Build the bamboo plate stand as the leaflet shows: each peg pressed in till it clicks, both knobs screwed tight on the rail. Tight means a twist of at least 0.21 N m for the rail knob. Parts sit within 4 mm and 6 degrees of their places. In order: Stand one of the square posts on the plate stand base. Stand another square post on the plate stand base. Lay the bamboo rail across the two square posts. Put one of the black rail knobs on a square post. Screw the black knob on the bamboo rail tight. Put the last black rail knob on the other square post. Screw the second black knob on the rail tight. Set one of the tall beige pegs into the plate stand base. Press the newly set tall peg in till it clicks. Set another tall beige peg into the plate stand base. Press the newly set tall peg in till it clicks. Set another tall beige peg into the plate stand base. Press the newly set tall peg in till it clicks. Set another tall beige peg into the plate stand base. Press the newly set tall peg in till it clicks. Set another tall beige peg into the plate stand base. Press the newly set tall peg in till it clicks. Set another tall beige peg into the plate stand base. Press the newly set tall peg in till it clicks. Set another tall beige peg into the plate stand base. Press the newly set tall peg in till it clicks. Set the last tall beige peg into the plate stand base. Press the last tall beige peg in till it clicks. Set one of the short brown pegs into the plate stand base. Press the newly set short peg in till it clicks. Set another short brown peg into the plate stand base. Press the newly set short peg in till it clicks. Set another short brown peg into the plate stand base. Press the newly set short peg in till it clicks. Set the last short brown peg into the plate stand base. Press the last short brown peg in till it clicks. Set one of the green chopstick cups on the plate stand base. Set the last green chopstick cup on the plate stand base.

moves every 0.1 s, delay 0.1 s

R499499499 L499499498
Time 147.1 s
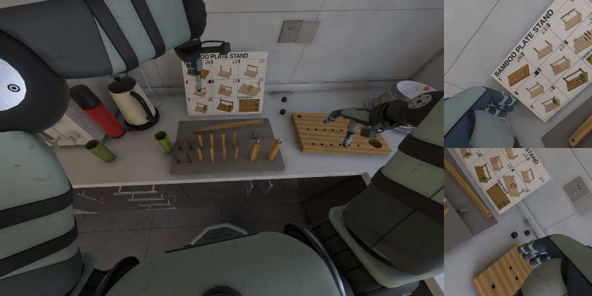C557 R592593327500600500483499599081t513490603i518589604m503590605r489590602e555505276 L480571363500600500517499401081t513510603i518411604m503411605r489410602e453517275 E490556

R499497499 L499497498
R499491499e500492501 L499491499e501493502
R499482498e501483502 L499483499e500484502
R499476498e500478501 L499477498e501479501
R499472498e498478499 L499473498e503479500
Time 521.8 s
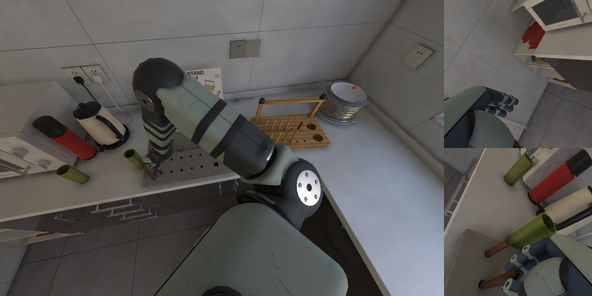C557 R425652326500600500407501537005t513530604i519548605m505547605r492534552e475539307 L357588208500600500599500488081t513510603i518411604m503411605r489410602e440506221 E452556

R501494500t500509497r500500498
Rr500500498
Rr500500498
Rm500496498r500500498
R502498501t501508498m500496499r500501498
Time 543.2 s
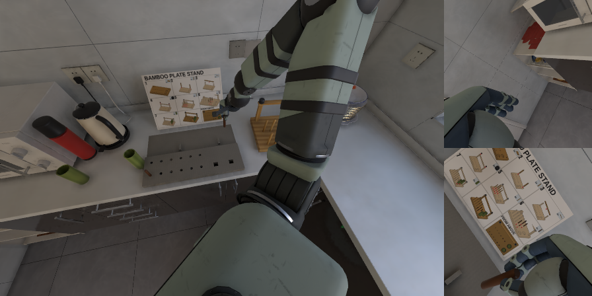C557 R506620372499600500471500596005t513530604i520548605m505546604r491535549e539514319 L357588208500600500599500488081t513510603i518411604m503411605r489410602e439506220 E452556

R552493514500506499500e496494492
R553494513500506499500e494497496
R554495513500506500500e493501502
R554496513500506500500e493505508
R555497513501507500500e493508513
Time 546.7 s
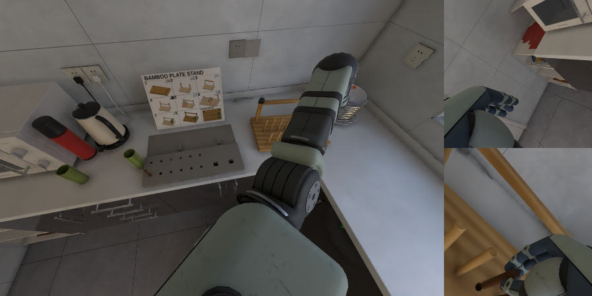C557 R602647393499600500507500600005t512530604i520549605m505547604r491535549e567551336 L356587208500600500599500488081t513510603i518411604m503411605r489410602e439506220 E452556

R500505498
hold
hold
R499498499
hold
R500500499
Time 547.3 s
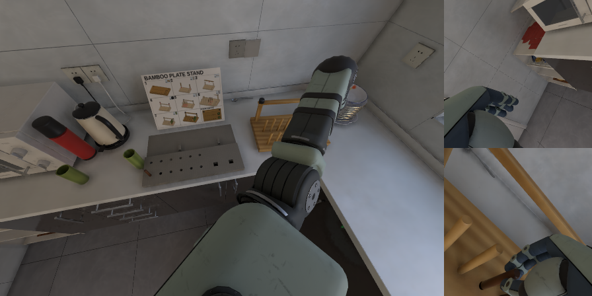C557 R602649393499600500507500600005t512530604i520549605m505547604r491535549e568552336 L356587208500600500599500488081t513510603i518411604m503411605r489410602e439506220 E452556

R501502499
R501503499
R501503499
R500502498
R500502498
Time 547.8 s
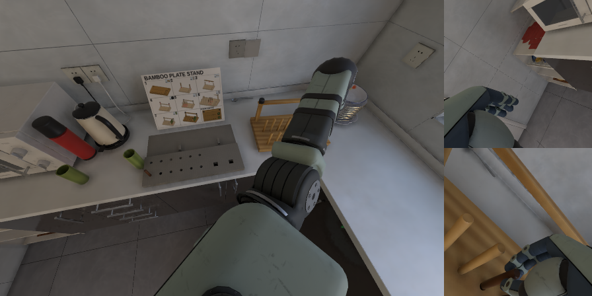C557 R602651393499600500507500600005t512530604i520549605m505547604r491535549e568553336 L356587208500600500599500488081t513510603i518411604m503411605r489410602e439506220 E452556

R500503498
R500504497
hold
R500500498
hold
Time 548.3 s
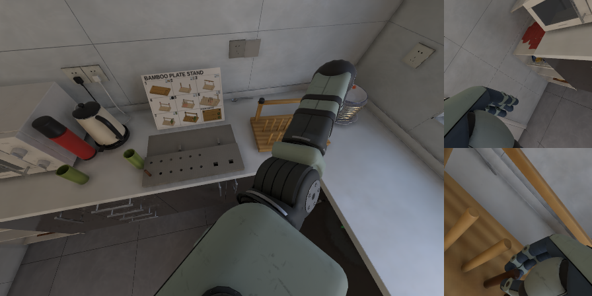C557 R602653392499600500507500600005t512530604i520549605m505547604r491535549e569555336 L356587208500600500599500488081t513510603i518411604m503411605r489410602e439506220 E452556

hold
R500500499
R500501499t500503499i500498499m500501500
Rt500501500i500499500m500501500
Rt500499500i500501500
hold
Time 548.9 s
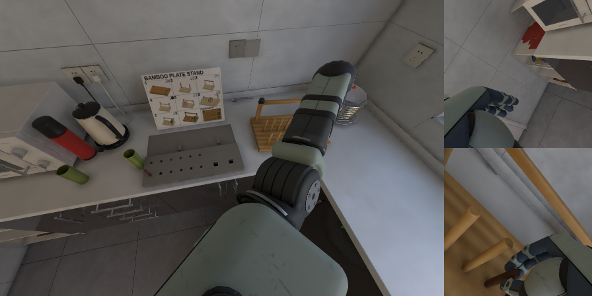C557 R602653393499600500507500600007t512529605i520550606m505548604r491535549e569555336 L356587208500600500599500488081t513510603i518411604m503411605r489410602e439506220 E452556

Rt500499500i500501500m500501500
Rt500499500i500501500
Rt500497500i500503500m500503500
Rt500494500i500506500m500507501r500499502
Rt501491500i500509500m500511501r500499504
Rt501491500i500509500m500511501r500499504
Rr500499503
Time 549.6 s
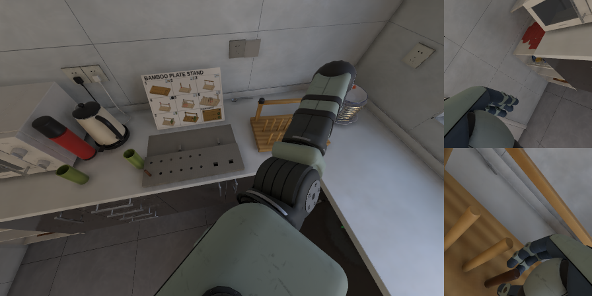C557 R602653393499600500507500600023t512521605i520558606m505557605r491534552e569555336 L356587208500600500599500488081t513510603i518411604m503411605r489410602e439506220 E452556

Rr500499502
hold
Rt500499500
Rr500500501
R500498498
R500497498
R500492499
R500487500
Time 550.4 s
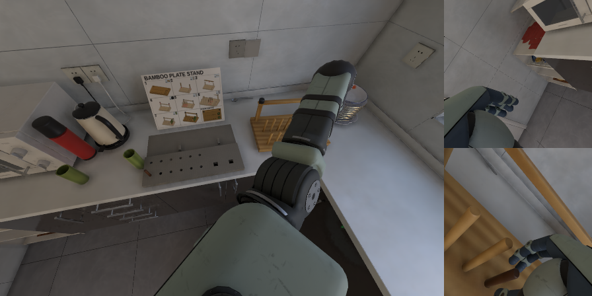C557 R602653392499600500507500600033t513517605i520562606m505562605r491533555e569555336 L356587208500600500599500488081t513510603i518411604m503411605r489410602e439506220 E452556

R500481503
R500479508
R500484513501500499500
R501493513
R501497509
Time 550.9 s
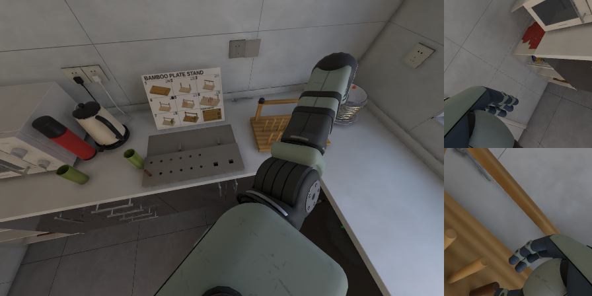C557 R602645396500600500507500600033t513517605i520562606m505562605r491533556e567551336 L356588208500600500599500488081t513510603i518411604m503411605r489410602e439506220 E452556

hold
hold
hold
hold
hold
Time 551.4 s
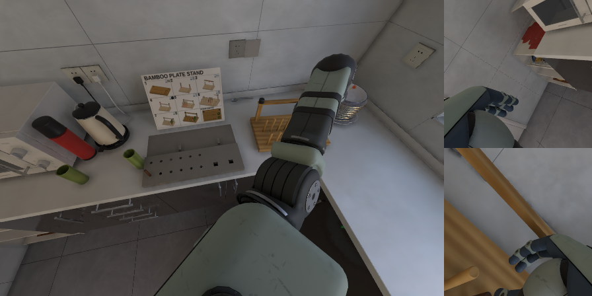C557 R602644399500600500507500600033t513517605i520562606m505562605r491533556e567551336 L356587208500600500599500488081t513510603i518411604m503411605r489410602e439506220 E452556

R500506499
R500512499
R500513499
R500511498
R500511497
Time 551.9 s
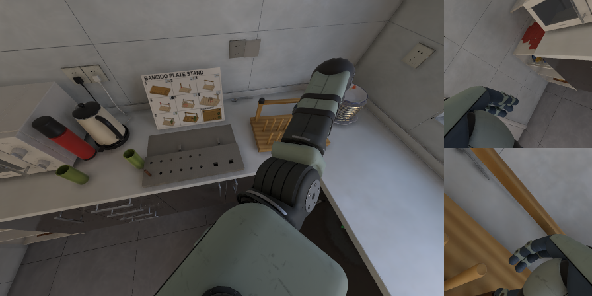C557 R602648399500600500507500600033t513517605i520562606m505562605r491533556e568554336 L356587208500600500599500488081t513510603i518411604m503411605r489410602e439506220 E452556

R500511498
R500513498
R501515498
R501513498
hold
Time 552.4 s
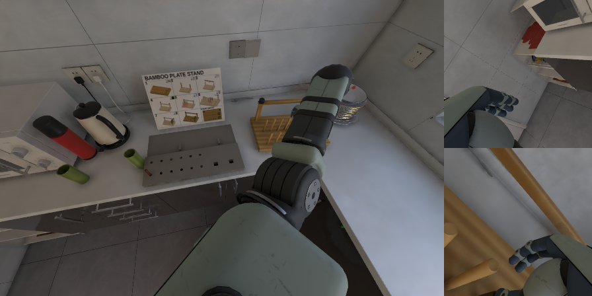C556 R602652400501600501507499600032t512517604i520562606m505562605r491533556e570558337 L357588209500600500599500488081t513510603i518411604m503411605r489410602e439506221 E452556

Rt501499501
Rt502498501
R502508498
R502500497
R502489497
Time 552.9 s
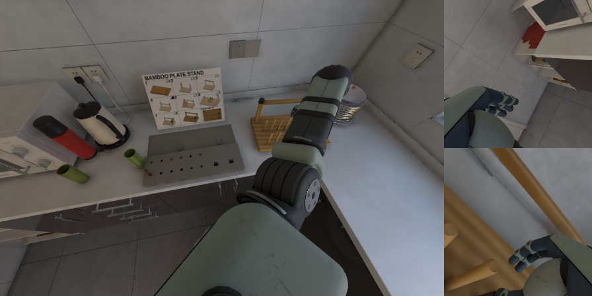C556 R602652400501600500507500600032t512518604i520562606m505562605r491533556e570558337 L357588209500600500599500488081t513510603i518411604m503411605r489410602e439506221 E452556

R501474499t502497501
R498464498t500501500i500499500m500499500
R490465495500499500500t499502500e488473497
R481472494500497500500
R469480492500494500500i500499500
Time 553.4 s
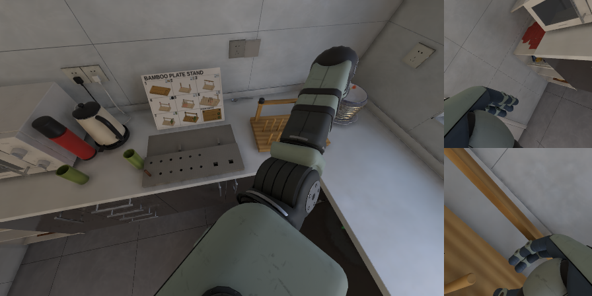C557 R599638398500600500506500600032t513517605i520561606m505561605r491533556e565548336 L356588208500600500599500488081t513510603i518411604m503411605r489410602e439506220 E452556

R457485489500492500500
R451489486500492500500
R448491485500491500500
R448493483499491500500
R448495482499491501500
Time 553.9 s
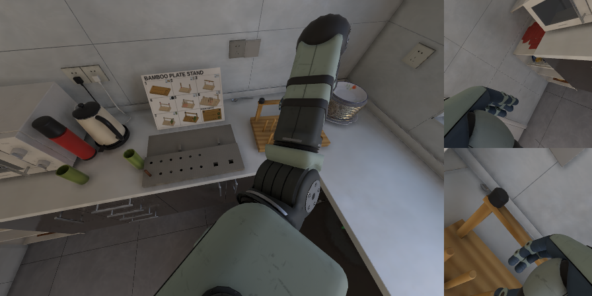C557 R575632392501600501491499600031t513517605i520560606m505561605r491533556e550534335 L356588208500600500599500488081t513510603i518411604m503411605r489410602e439506220 E452556

R448497482500491501500
R448498482500490500500
R449499482500490500500
R449499481500490501500
R449499480499490501500
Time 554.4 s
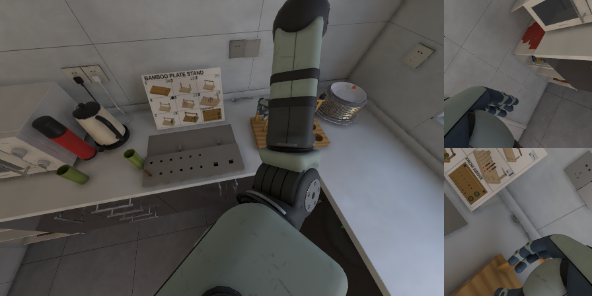C557 R547631383500600501474499596031t513517605i520560606m505561605r491533556e535526332 L357588208500600500599500488081t513510603i518411604m503411605r489410602e439506220 E452556

R449500479499491500500
R450501479500491500500
R450501479500490500500
R450502479500489500500
R451503478500490501500
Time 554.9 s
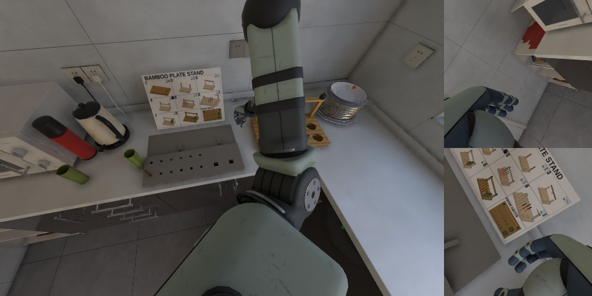C557 R518631373500600500456500590031t513517605i520560606m505561605r491533556e520522327 L357588208500600500599500488081t513510603i518411604m503411605r489410602e440506220 E452556

R451503478500490501500
R451503478500490500500
R451503478500490500500
R451504478500490500500
R452505478500490501500
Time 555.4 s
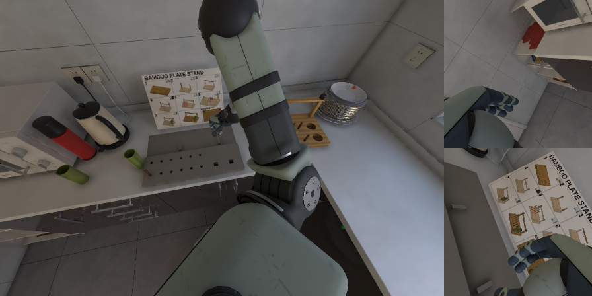C557 R491633361500600500440500580031t513517605i520560606m505561605r491533556e503522320 L357588208500600500599500488081t513510603i518411604m503411605r489410602e440506220 E452556

R452504479500490501500
R452505478500490500500
R451506477500490500500
R452506477500490500500
R452506477500490500500e484507486
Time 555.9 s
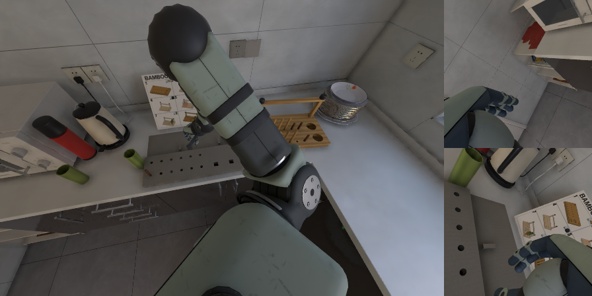C557 R464636350500600500426500567031t513517605i520560606m505561605r491533556e487525308 L357588208500600500599500488081t513510603i518411604m503411605r489410602e440506220 E452556

R452507477500490501500e491506495
R454507478500491501500e493507499
R454508477500491500500e493509502
R453508475500490500500e492512505
R454509475500491501500e490515505
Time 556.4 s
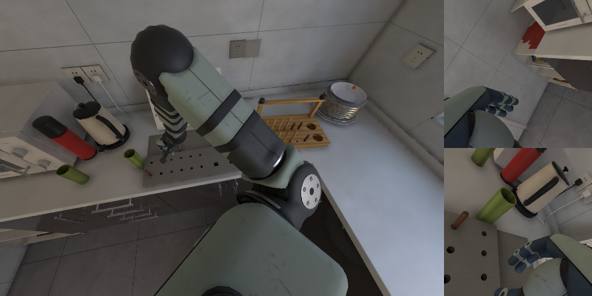C557 R437641337500600500415500553031t513517605i520560606m505561605r491533556e480529304 L357588208500600500599500488081t513510603i518411604m503411605r489410602e440506220 E452556

R455510475500491501500e490519506
R459511478500492500500e488521502
R466512480500493500500e488521502
R476512485500495501500e491519506
R486511491500497501500e494516505
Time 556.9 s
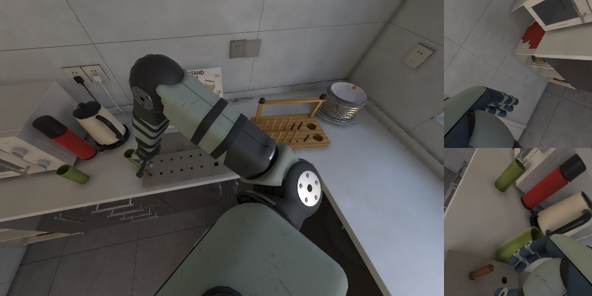C557 R415647325500600500408500539031t513517605i520560606m505561605r491533556e475538306 L357588208500600500599500488081t513510603i518411604m503411605r489410602e440506221 E452556

R495506496
hold
hold
hold
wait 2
R502500501
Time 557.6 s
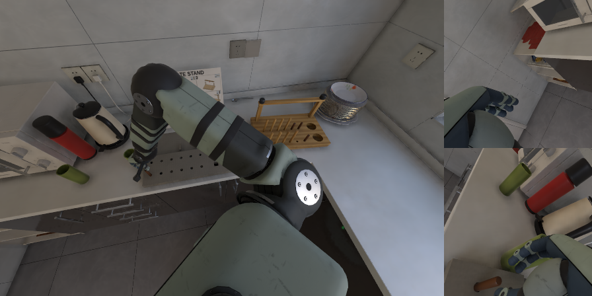C557 R412649324499600500407499538031t513517605i520560606m505561605r491533556e473542307 L357588208500600500599500488081t513510603i518411604m503411605r489410602e440506221 E452556

R503500502
hold
hold
hold
R500505498500499500500t500505500i500496500m500496500
R500512497t500508500i500492500m500493500
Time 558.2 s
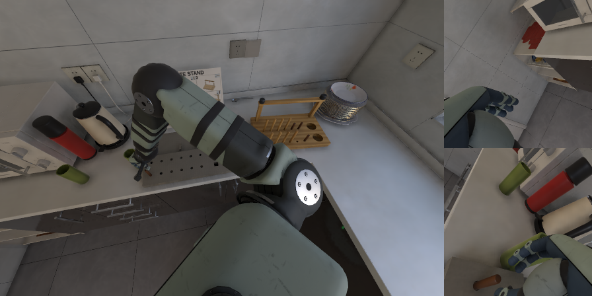C557 R413649324499600500407499538031t513517605i520560606m505561605r491533556e473542307 L357588208500600500599500488081t513510603i518411604m503411605r489410602e440506220 E452556

R501514498t500511500i500490500m500490500
R501513499t500506500i500494500m500494500
R501510500500500500500t500506500i500494500m500494500
R502508500t500504499i500497499m500498499
Rt500508497i499495498m500496498r500501499
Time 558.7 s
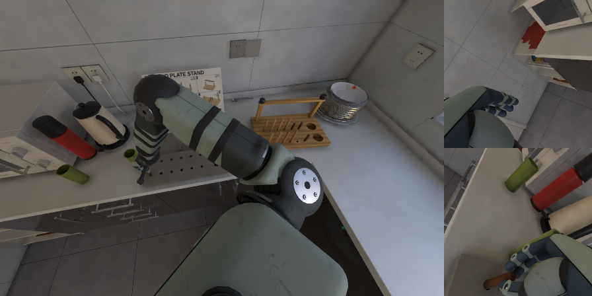C557 R413656323500600500407500537011t513528605i520550606m505551606r491533556e471548308 L357588208500600500599500488081t513510603i518411604m503411605r489410602e440506220 E452556

Rt500502500i500499500m500499500r501500500
Rt500505499i499497500m500497500
Rt501510497i499495499m500495498r500500498
Rt501512496i499494498m500494497
R501499500t501508497i499496498m500496498
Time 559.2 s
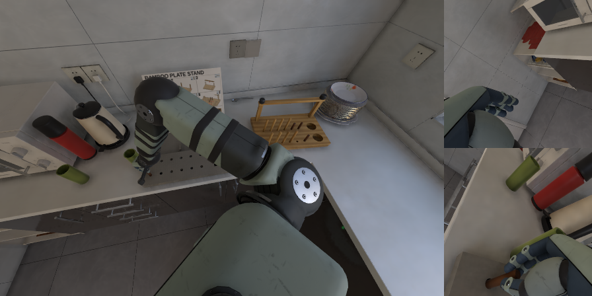C557 R412657323500600500407500537005t513531604i520547605m505549605r492534554e471548308 L357588208500600500599500488081t513510603i518411604m503411605r489410602e440506220 E452556

R501494500t501506498i499497499m500497499r500500498
R501488500t500504498i499498499m500498499r500500498
R502484500t500504499r500500498
R502483500i500498499r500501498
R501485500t501507498i500497499m499497499
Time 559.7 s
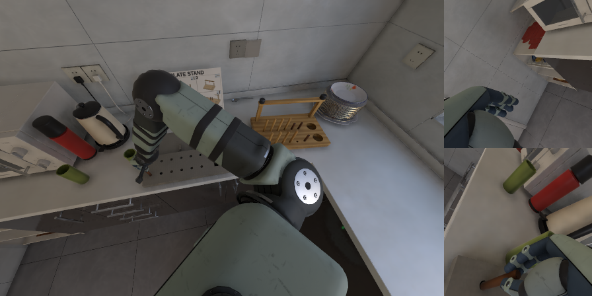C557 R413652323500600500407500537005t513530604i520547605m506549605r492534551e472545307 L357588208500600500599500488081t513510603i518411604m503411605r489410602e440506220 E452556

R501488500t501508498r500501498
Rt501507498
Rr500501498
R501499500t501505498
hold
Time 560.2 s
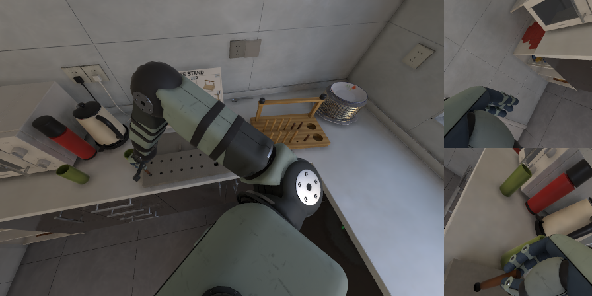C557 R412648323500600500407500537005t513531604i520547605m505549605r491536548e474541307 L357588208500600500599500488081t513510603i518411604m503411605r489410602e440506220 E452556

Rt500504499r500500501
Rt500505498
R504495501500501500500t500506498
R509488505500502500500r500500499
R519482511500505500500
